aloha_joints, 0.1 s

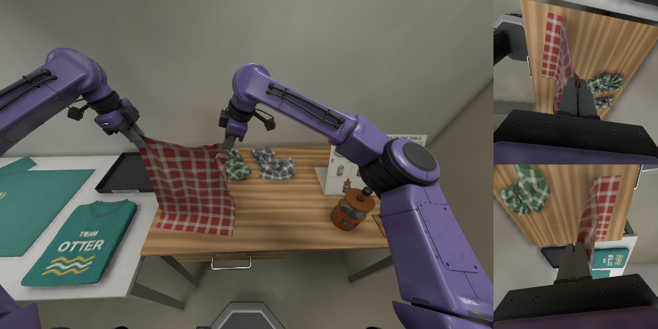R joints 104 13 99 74 -47 -101 2, 546 62 1216, 14 34 -93, -99 -2 -15, 2. L joints 126 57 71 82 -26 -117 -25, 545 330 1227, 9 -17 -98, 100 1 8, 6. Torso joints 825. Base. Head 0 45. Camera 131 0 1544, 71 0 -71, 0 -100 0
[2.204, 0.993, 1.235, 1.438, -0.451, -2.047, -0.433, 0.07, 1.818, 0.227, 1.729, 1.292, -0.813, -1.766, 0.042, 0.02, 0.825, 0.000, 0.000, 0.000, 0.001, 0.787]

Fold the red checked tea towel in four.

[2.123, 0.938, 1.243, 1.331, -0.498, -1.999, -0.565, 0.00, 1.783, 0.214, 1.703, 1.287, -0.900, -1.688, 0.042, 0.02, 0.825, 0.000, 0.000, 0.000, 0.003, 0.786]
